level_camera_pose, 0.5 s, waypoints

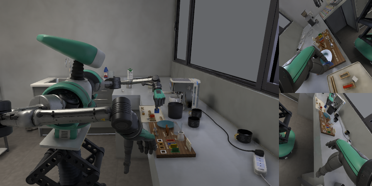R -9 353 511, 0 100 0, 45 0 89, 96, tips 15 -12 123, 21 106 124, 4 106 125, -13 107 122, -28 104 102. L 127 431 1212, 1 100 -7, -11 7 99, 0, tips 15 -37 124, 17 -54 126, 6 -44 64, -10 -42 57, -22 -41 51. Base. Camera 1395, 0 25 97, 100 -1 0
R498588378500600500545500589096t500500500i500500500m500500500r500500500l500500500 L532608553501600493489507599000t500500500i500500500m500500500r500500500l500500500 B500500500

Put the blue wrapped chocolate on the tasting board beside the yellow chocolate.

L537605522501600493488507599000t501489496i502511496m500499499r500499500
